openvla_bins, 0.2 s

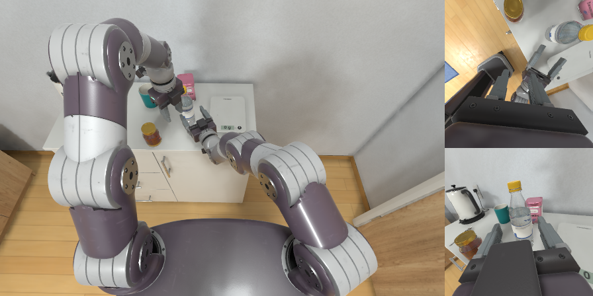R -122 -138 928, -49 -71 50, 87 -42 25, 78. L -165 -117 762, 0 52 85, 66 -64 39, 42. Camera 860, 0 -52 -85

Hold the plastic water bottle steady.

133 132 117 128 128 128 211 128 128 128 128 128 128 115
